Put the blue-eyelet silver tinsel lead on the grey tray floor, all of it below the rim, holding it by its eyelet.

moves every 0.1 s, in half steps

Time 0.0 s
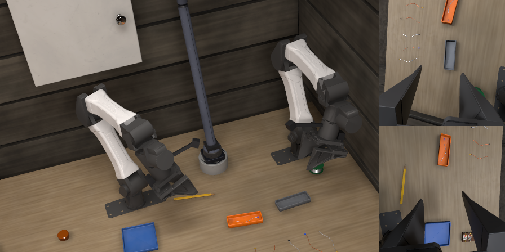C540 R468814554540591489540471413075 L553814572472590467487531594075

L500500500500500500490
L496502498496510498500
L490504493489528494486
L481508485482552488500
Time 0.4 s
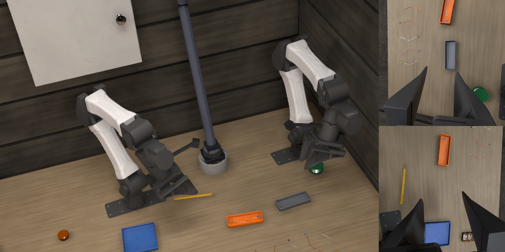C540 R468814554540591489540471413075 L552814572470589467498534594055

L473510479474572484490
L467512473469588481500
L463514471466600479489
L458516473464606479500
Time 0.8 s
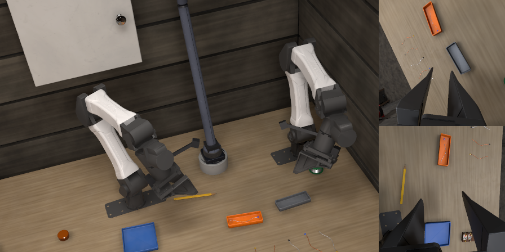C540 R468814554540591489540471413075 L546817567463587469551548571034

L454516476462608478490
L453518477462608478500
L455520478463608476490
L455520478463608476500
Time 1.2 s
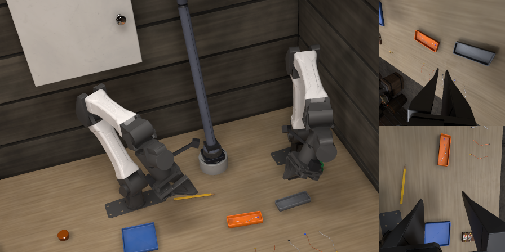C540 R468814554540591489540471413075 L537821563456587477588547509014

L455522478463608476500
L455524478462608478500
L457526479462606478500
L455528478463606476500
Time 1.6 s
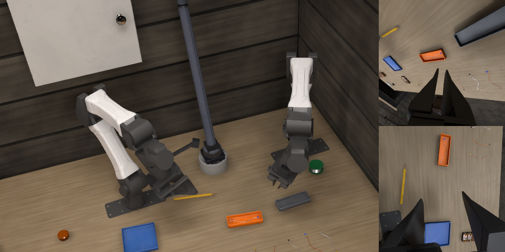C540 R468814554540591489540471413075 L529825560456589486575528440014

L455532478461608475500
L454540480463604476500
L453548482465600477500
L457554484473576483500
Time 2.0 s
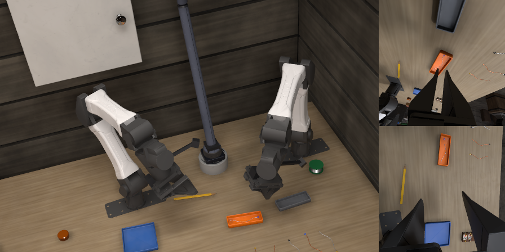C540 R468814554540591489540471413075 L520833556463592492524501403014

L464556487483548489500
L475550491491524495500
L485538494
L491524495
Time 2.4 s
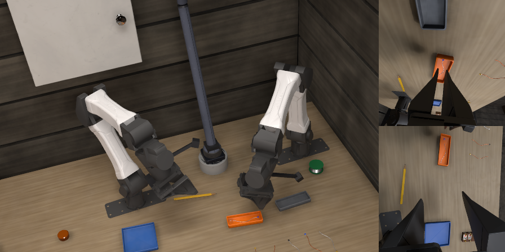C540 R468814554540591489540471413075 L516841555464593493509496400014

hold
hold
hold
L489516499500500500500
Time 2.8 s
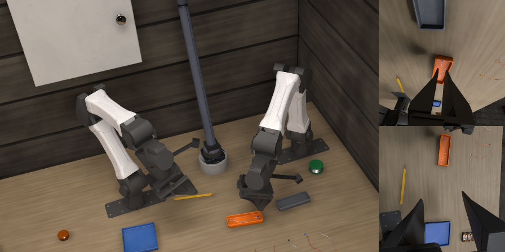C540 R468814554540591489540471413075 L515841555464593493508496400014

L480532499
L480540499499500502500
L489540499
L496532500
